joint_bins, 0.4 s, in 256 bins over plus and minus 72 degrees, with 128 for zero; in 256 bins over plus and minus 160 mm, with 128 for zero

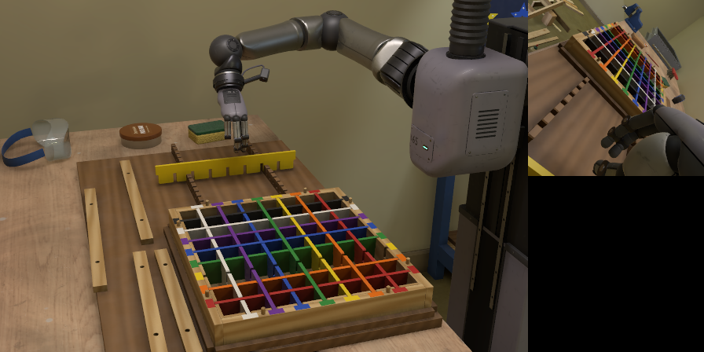R joints 132 80 48 107 -49 -69 -66, 414 -235 104, 0 3 -100, 13 99 3, 12, tips 13 27 104, 20 52 105, 5 52 106, -9 34 55. Torso joints 760. Base. Camera 753 1100 636, -26 -88 -40, -96 28 0

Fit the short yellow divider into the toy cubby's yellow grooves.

125 128 127 121 133 123 114 37 128 128 128 128 128 128 128 128 128 128 128 128 128 128 128 128
